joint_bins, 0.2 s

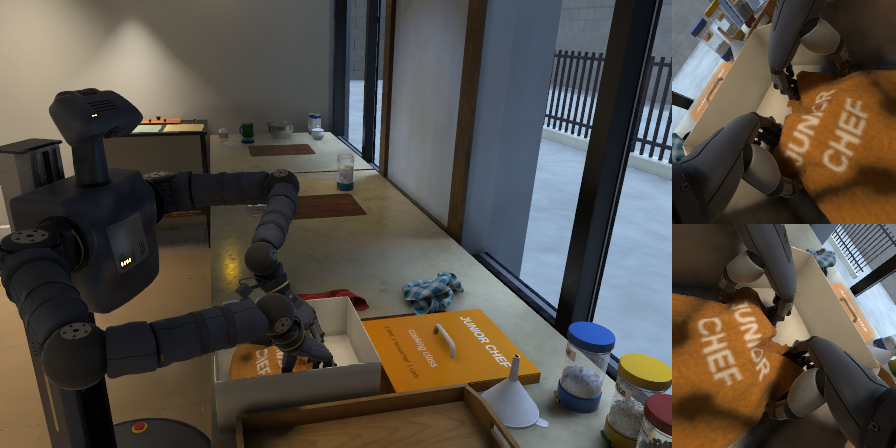R joints 83 42 -89 89 93 -57 -16, 576 -138 29, -6 -10 -99, 48 87 -12, 71, tips 15 6 124, 21 92 125, 4 92 125, -13 89 121, -27 90 109. L joints 94 18 -105 103 60 -70 85, 517 -18 25, -11 1 -99, -98 15 11, 70, tips 15 -4 124, 21 -90 125, 4 -90 125, -13 -90 122, -28 -91 108. Torso joints 564. Base. Camera 832 -966 707, -21 91 -35, 97 23 1

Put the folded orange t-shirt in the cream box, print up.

128 128 128 128 128 128 128 140 128 134 128 128 124 129 128 125 129 128 127 128 128 128 128 128 128 128 128 128 128 128 191 128 128 128 128 128 128 128 128 128 128 128 128 128 128 128 128 128 128 128
